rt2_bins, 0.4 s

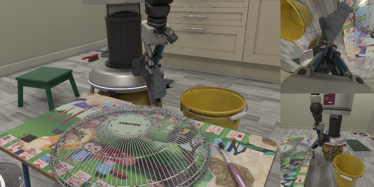R 304 60 462, -25 -6 -97, 21 -98 0, 6. Camera 1178 -129 727, -91 15 -38, 17 98 -4

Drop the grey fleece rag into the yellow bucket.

0 111 190 122 129 124 184 243
